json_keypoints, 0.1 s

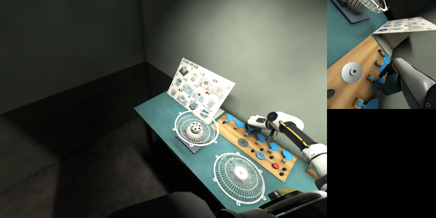R 381 -643 44, 11 -24 -96, 91 42 0, 5, tips 15 32 124, 16 61 125, 6 43 75, -10 40 66, -21 39 60. Base. Head -15 46. Camera 69 -28 708, 67 -18 -72, -26 -97 0
{"arm": {"points": [368.7, -614.1, 159.9, 370.0, -648.4, 44.3, 392.8, -638.0, 44.1], "thumb": [15.1, 32.1, 124.4], "index": [15.7, 61.2, 125.5], "middle": [6.0, 43.2, 74.6], "ring": [-9.7, 40.0, 66.4], "little": [-20.9, 38.9, 59.7]}, "base": [0.0, 0.0, 0.000], "head": [-0.262, 0.802]}

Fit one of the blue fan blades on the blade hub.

{"arm": {"points": [368.4, -614.5, 155.9, 369.6, -648.8, 40.2, 392.6, -638.3, 40.1], "thumb": [15.1, 32.0, 124.4], "index": [15.5, 61.8, 125.6], "middle": [6.0, 43.0, 74.5], "ring": [-9.7, 40.0, 66.6], "little": [-20.5, 38.9, 59.7]}, "base": [0.0, -0.1, 0.000], "head": [-0.261, 0.802]}
